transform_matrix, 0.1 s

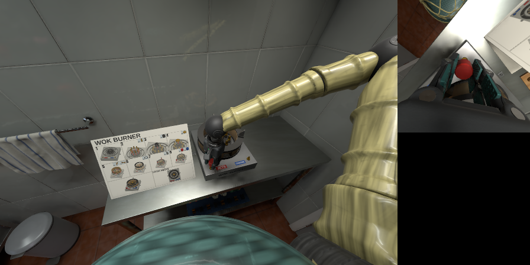R 492 -138 123, 0 0 -100, 81 59 0, 32. Base. Camera 132 -14 680, 71 -11 -69, -16 -99 0
matrix: -0.590 0.807 -0.001 0.492 0.807 0.590 -0.004 -0.138 -0.003 -0.003 -1.000 0.123; gripper: 0.032
base: 0.000 0.000 0.000

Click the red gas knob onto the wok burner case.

matrix: -0.590 0.808 0.001 0.493 0.808 0.590 0.001 -0.136 0.000 0.002 -1.000 0.112; gripper: 0.000
